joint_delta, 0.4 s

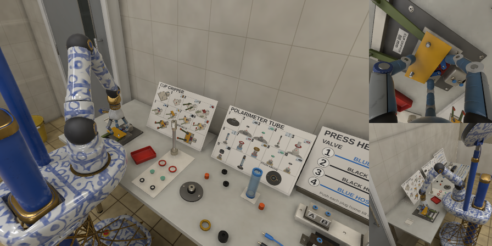R joints -49 39 -14 118 24 28 15, 369 242 856, -5 1 -100, 100 1 -5, 69, tips 0 -42 146, 37 22 147, -37 22 147. Torso joints 584. Base. Camera -227 -695 1631, 66 49 -57, 61 -79 2

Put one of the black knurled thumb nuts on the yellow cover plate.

R491453485522482507500499t500500500i501500500m500500500
